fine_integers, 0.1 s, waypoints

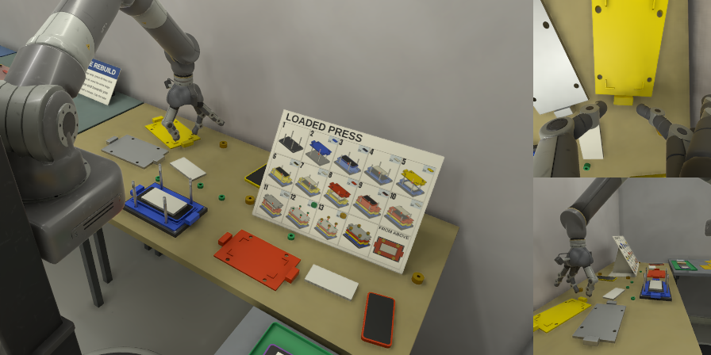R 712 168 55, 0 0 -100, 92 -40 0, 49, tips 0 -38 176, 30 125 157, 0 35 178, -30 123 159. Base. Camera -333 -577 794, 75 31 -58, 43 -90 7
71229,16775,5511,26303,17154,11,4932,0,-3778,17586,3035,12463,15686,0,3485,17787,-3034,12287,15869,0,0,0

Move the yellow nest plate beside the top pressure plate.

71402,16415,2911,26318,17103,24,4902,0,-3712,17592,3034,12423,15638,0,3471,17806,-3034,12507,15657,52,0,1
